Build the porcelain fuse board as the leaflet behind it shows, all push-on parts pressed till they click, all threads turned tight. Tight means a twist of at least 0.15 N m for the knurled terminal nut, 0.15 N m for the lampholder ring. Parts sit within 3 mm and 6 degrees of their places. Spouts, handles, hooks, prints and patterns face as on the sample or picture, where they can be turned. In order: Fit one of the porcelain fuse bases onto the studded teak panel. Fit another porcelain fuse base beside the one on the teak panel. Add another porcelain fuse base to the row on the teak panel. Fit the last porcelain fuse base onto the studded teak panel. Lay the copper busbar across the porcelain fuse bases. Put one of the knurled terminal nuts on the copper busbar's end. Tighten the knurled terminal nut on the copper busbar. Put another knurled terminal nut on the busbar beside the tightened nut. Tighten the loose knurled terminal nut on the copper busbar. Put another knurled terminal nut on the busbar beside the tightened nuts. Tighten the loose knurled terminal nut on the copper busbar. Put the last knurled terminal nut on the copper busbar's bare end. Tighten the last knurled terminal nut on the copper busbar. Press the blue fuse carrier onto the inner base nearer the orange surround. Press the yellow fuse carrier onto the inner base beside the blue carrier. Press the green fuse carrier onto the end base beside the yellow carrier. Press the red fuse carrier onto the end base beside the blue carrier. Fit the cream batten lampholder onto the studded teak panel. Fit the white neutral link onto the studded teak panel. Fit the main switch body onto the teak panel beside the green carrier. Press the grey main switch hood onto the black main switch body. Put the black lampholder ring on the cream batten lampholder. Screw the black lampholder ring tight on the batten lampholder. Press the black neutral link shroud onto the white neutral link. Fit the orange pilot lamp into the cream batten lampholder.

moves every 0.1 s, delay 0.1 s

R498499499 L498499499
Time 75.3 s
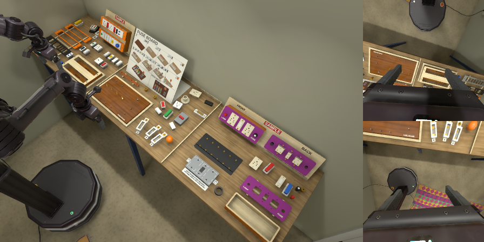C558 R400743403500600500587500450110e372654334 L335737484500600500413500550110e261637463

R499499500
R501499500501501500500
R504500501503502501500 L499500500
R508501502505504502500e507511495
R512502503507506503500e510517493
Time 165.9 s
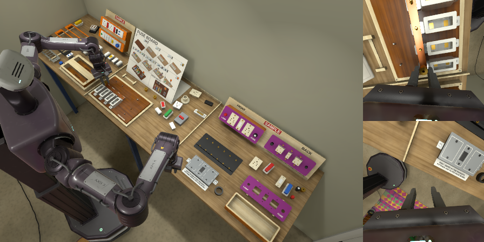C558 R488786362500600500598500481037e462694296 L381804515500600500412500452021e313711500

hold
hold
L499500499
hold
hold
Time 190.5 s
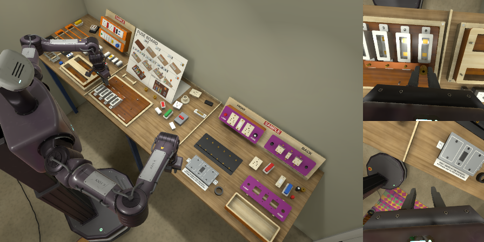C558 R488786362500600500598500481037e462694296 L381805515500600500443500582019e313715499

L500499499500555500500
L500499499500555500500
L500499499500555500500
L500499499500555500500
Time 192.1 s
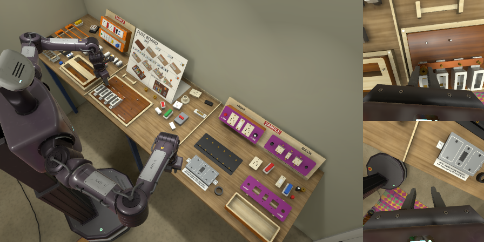C558 R488786362500600500598500481037e462694296 L381805515500600500543500410019e313713499

L499499498500555500500
L499499498500555500500
L499499498500555500500
L499499499500553500500
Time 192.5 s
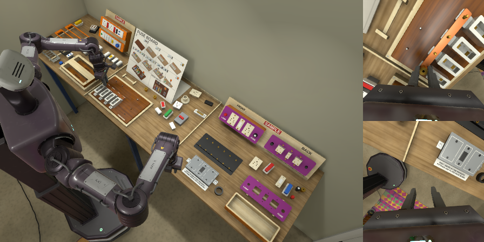C558 R488786362500600500598500481037e462694296 L381805515500600500473500404019e313712500

L499499499500541500500
L499499499500480500500
hold
hold
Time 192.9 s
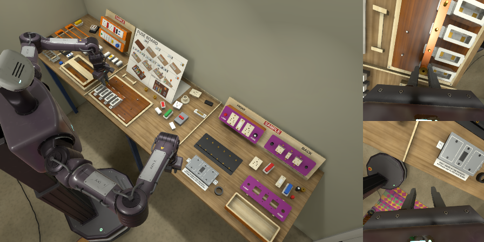C558 R488786362500600500598500481037e462694296 L381805515500600500462500408020e313713499

hold
hold
L499499499500501500509
hold
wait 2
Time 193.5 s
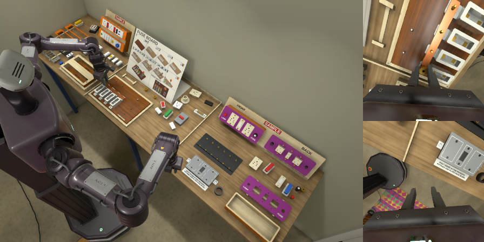C558 R488786362500600500598500481037e462694296 L381805515500600500462500407029e313712499

hold
hold
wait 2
L500492499
L501485499500497500500
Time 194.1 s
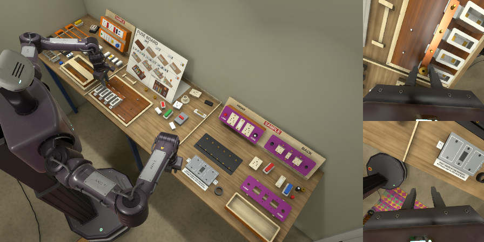C558 R488786362500600500598500481037e462694296 L381803515500600500462500408028e313712499

L507480498500485500500
L514480498500472500500
L520487497500463500500e521500506
L523496497500457500503e525497507
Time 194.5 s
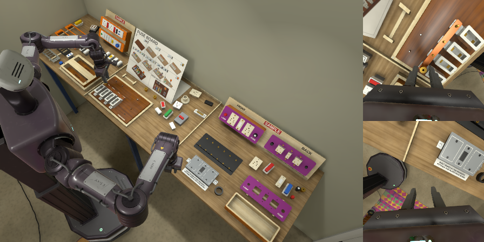C558 R488786361500600500598500481037e462694296 L387796514500600500498500400028e317712501

L524499497500454500500e527494507
L523499497500454500500e527492506
L523499496500455500500e527489505
L523499496500455500500e528489504
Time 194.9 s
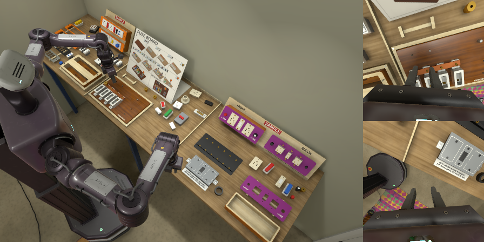C558 R488786362500600500598500481037e462694296 L398796513500600500562500421031e327708503

L523499497500454500500e530494503
L523499497500454500500e530495502
L523500497500454500500e527497500
L524499497500454500500e528495499
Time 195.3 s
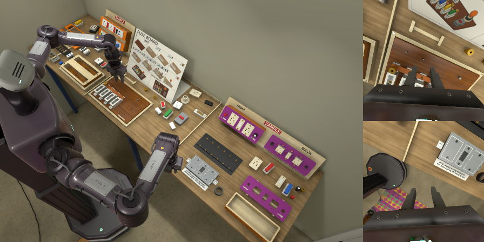C558 R488786361500600500598500481037e462693296 L408796512500600500598500479031e338705504

L523499496500454500500e529488498
L523499497501455500500e529490497
L523499497501455500500e529495497
L523499496500454500500e528498495
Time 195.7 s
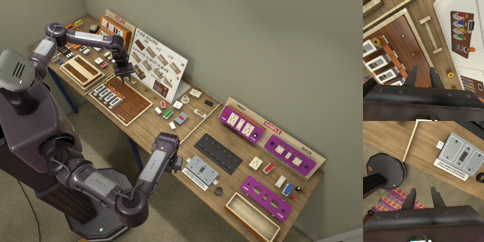C558 R488786361500600500598500481037e462694296 L419796511500600500589500546031e350702503

L523499497500454500500e528502494
L523500497500454500500e528500492
L523500497500455500500e528501491
L523498497500455499500e527500490
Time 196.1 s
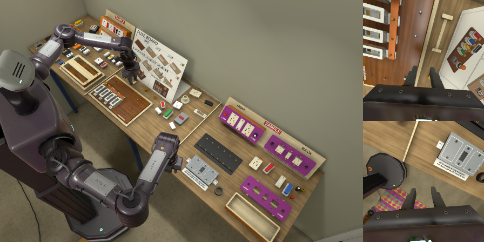C558 R488786361500600500598500481037e462694296 L430796510500600500539501592031e361701500

Re502498503 L522499497500454500500e527502489
L522500497500455500500e529501488
L521502497500456500500e527505487
L521501498500459499500
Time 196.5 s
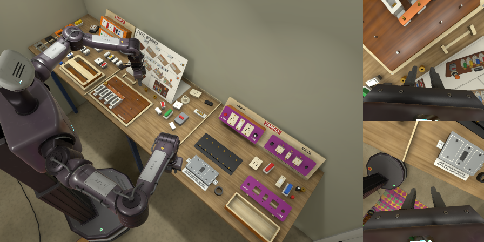C558 R488786361500600500598500481037e462694296 L440796508500600500473500596031e371702495

L514511498500471500500
L506517499500484500500
L501512499501493499500
hold
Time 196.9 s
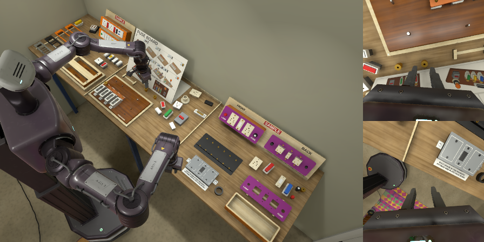C558 R488786361500600500598500481037e462694296 L445802508500600500445500584031e376707492

hold
hold
L499510501
L499521503499500500500
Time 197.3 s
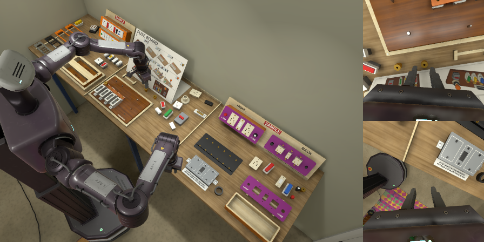C558 R488786361500600500598500481037e462694296 L445803508501600500445500584031e377708492

L499525502
L499520501500500500500
L498511499
hold
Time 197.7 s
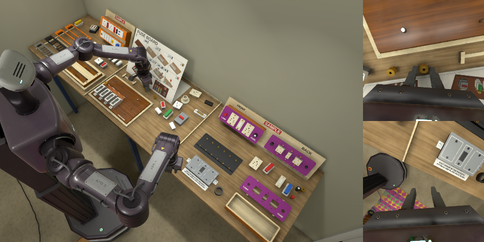C558 R488786361500600500598500481037e462694296 L445812509500600499445500584031e379713489

L498499499
L498499500500500500468
hold
hold
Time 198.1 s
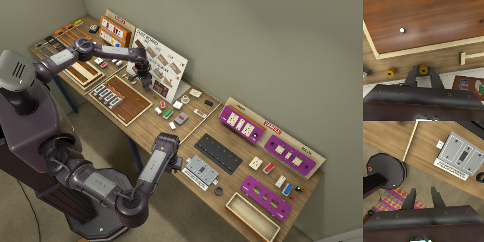C558 R488786361500600500598500481037e462694296 L445812509500600500445500584031e379713489

hold
hold
hold
hold
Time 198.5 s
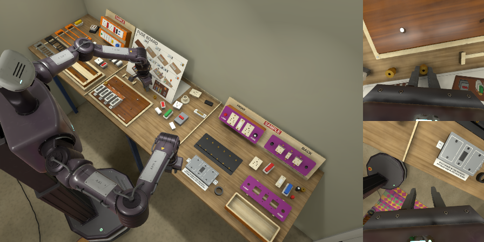C558 R488786361500600500598500481037e462694296 L445812509500600500445500584019e379713489

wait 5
L498488500
L499476500
L498470500
L495469499e496482504
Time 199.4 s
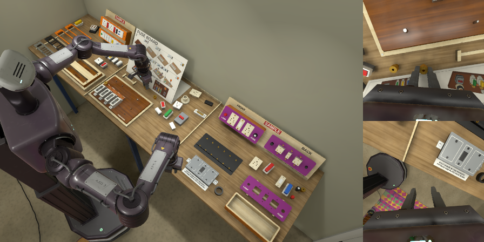C558 R488786361500600500598500481037e462694296 L445804509500600500445500584019e377709491

L485467499500497500500e485476510
L472468499500494500500e473472516
L456480498500490500500e458479520
L444493497500488500500e450490519
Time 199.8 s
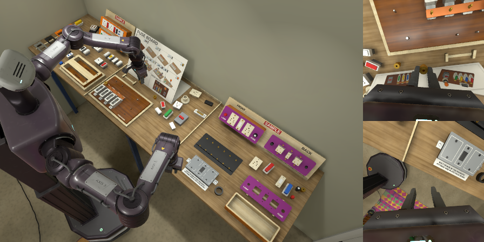C558 R488787361500600500598500481037e462694296 L434792508500600500438500579019e364698499

L439500497499487500500
L440500497499486500500
L440501497499486501500
L442501496500487501500
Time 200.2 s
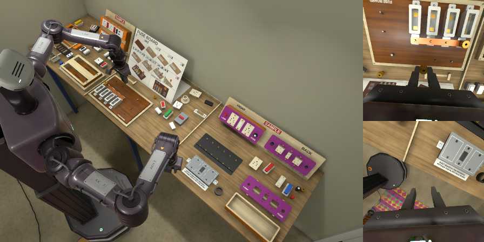C558 R488786362500600500598500481037e462693296 L408792507500600500423500564019e338698504

L451506496500489500500
L461513497500491500500
L476518499500495500500
L490519500500498500500
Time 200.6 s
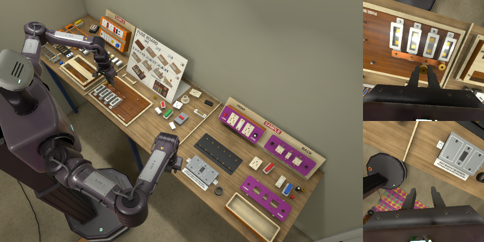C558 R487786361500600500598500481037e462693296 L391796506500600500416500554019e324700503

L498513500
L500504499
hold
hold
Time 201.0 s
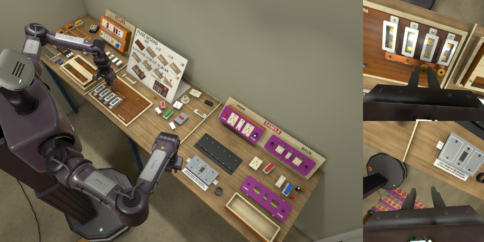C558 R488786362500600500598500481037e462693296 L391801506500600500415500553019e323702503

hold
hold
L500499500
L501499500
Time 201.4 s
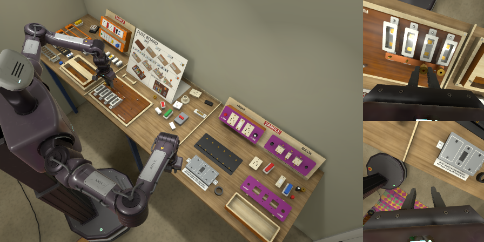C558 R488786362500600500598500481037e462693296 L390801507500600500415500553019e323702503

hold
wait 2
L499500500
L499502500
L499505500
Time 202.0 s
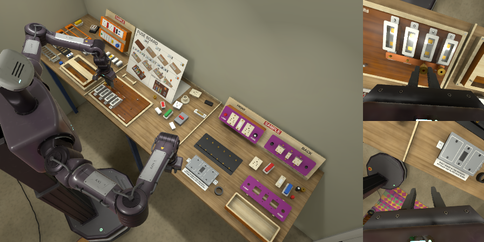C558 R488786361500600500598500481037e462693296 L391801507500600500415500553019e323702503

L499506500
L499504499
L499501499
hold
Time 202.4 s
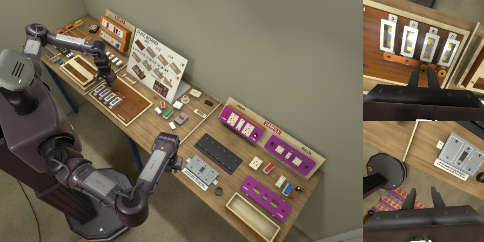C558 R488786362500600500598500481037e462693296 L391803507500600500415500553019e323703503

hold
L499501500500508500500
L499503500500518500500
L499503499500533500500
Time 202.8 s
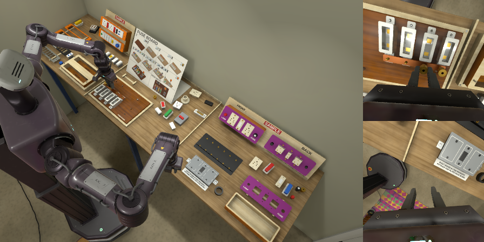C558 R488786361500600500598500481037e462693296 L391804507500600500423500563019e324703503

L499501499500547500500
L499501500500553500500e506496502
L499501500500554500500
L499501500501554500500
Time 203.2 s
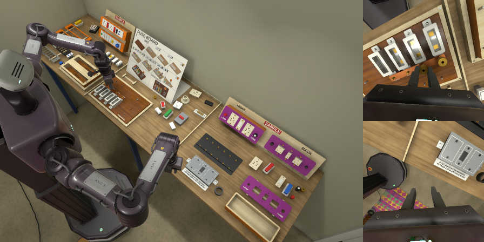C558 R488786361500600500598500481037e462693296 L391804507500600499487501599019e325702503

L499501501501555500500e505497500
L498501501500555500500
L498501502500554500500e504495501
L499501502500554500500
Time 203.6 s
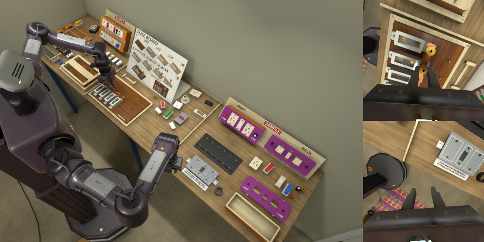C558 R488786361500600501598500481037e462693296 L391804506500600499563501578019e326700503

L499501502501555500500
L499501503501555499500
L499501503500554499500
L500501503501554500500
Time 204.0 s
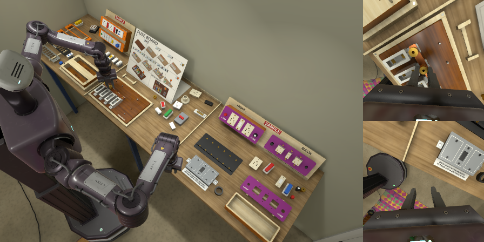C558 R488786361500600500598500481037e462693296 L390804506499600499600501507019e326699503

L500501503501555499500e502504500
L501501503501555499500
L501501503501554499500
L501501503500554499500
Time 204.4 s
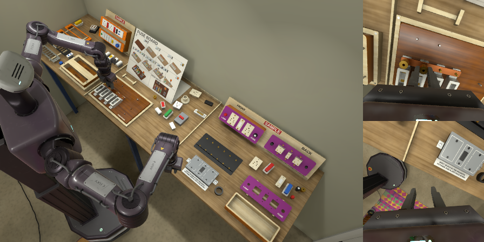C558 R488786361500600501598500481037e462694296 L390804506499600500573500432019e326699503

L502501503500555499500e501502501
L502501502500555499500
L502501502500555499500
L502501501500555499500
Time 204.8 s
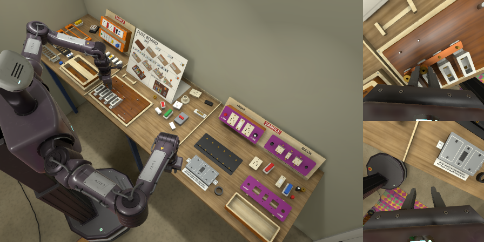C558 R488786361500600500598500481037e462694296 L390804507499600500500500400019e326699503

L502501501500554499500
L502501500500554499500
L502501500500555499500
L502501500499555499500
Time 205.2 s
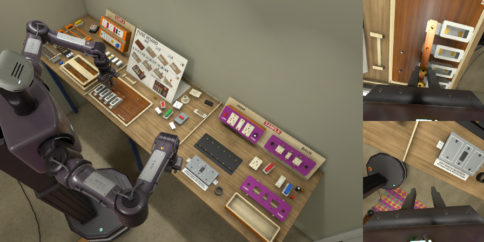C558 R488786361500600500598500481037e462694296 L390804507499600501427500432019e326699503

L502501499499551499510
L501501499500532499509
L501500499500512499500
hold
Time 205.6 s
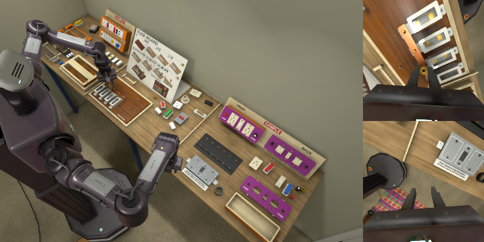C558 R488786362500600500598500481037e462694296 L391804507500600500403500474028e326698503

hold
hold
hold
hold
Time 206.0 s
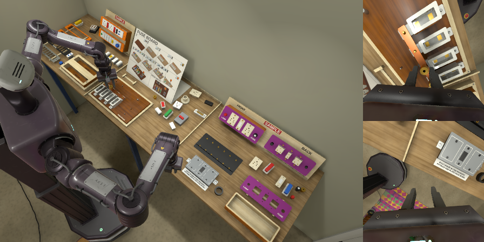C558 R488786361500600500598500481037e462694296 L391804507500600500403500474028e326698503

hold
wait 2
L499500499500475500500
L499500499500450500500
L499499500500442500500
